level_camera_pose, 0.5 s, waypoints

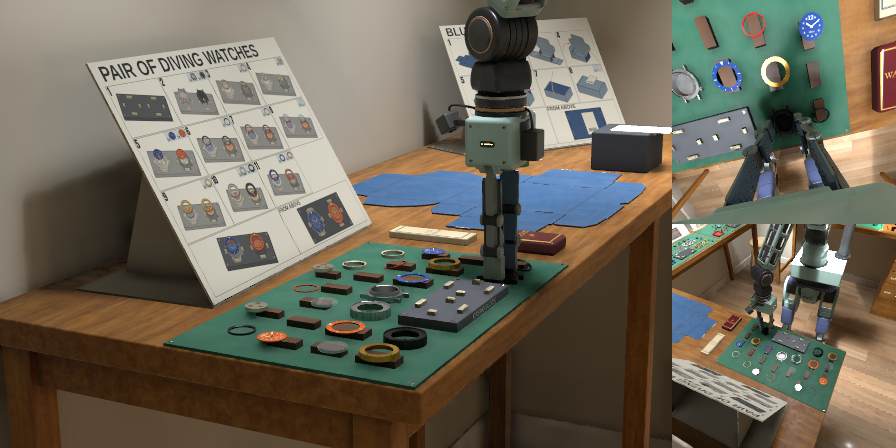R 201 369 1368, 1 100 0, 47 0 88, 36. Base. Camera 399, 0 23 97, 100 2 0
R550592592501600500547500588036 B500500500

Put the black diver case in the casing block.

R544585582501600500547500588031
